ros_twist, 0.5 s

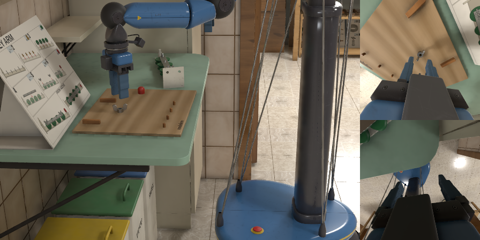R 272 -176 131, 0 0 -100, -4 -100 0, 94. L 506 438 69, -1 -1 -100, 64 -76 0, 34. Base. Camera 176 1997 597, 9 -93 -36, -100 -9 -2

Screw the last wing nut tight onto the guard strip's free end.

right_twist: {linear: {x: 0.000, y: 0.000, z: 0.000}, angular: {x: 0.00, y: 0.00, z: 0.00}}
right_gripper: {position: 0.094}
left_twist: {linear: {x: 0.001, y: 0.004, z: -0.022}, angular: {x: 0.01, y: 0.00, z: 0.03}}
left_gripper: {position: 0.034}
cmd_vel: {linear: {x: 0.000, y: 0.000}, angular: {z: 0.000}}
